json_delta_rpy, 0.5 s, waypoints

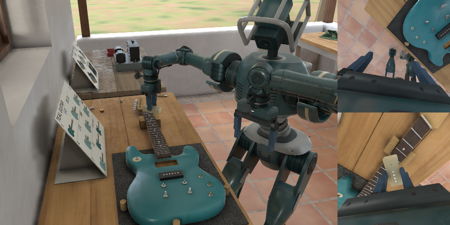R 269 -453 126, 0 0 -100, -93 -37 0, 34. L 378 176 245, 0 0 -100, 0 -100 0, 110. Base. Camera 1145 659 745, -60 -68 -42, -75 67 -2

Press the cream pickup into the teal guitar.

{"right": {"position": {"x": 103.5, "y": 173.8, "z": 0.1}, "rotation": {"roll": 0.3, "pitch": 0.1, "yaw": 20.7}, "grip": 0.01}, "left": {"position": {"x": -0.1, "y": 0.1, "z": 0.2}}, "base": {"forward": -0.1, "left": -0.1, "turn_left": 0.0}}
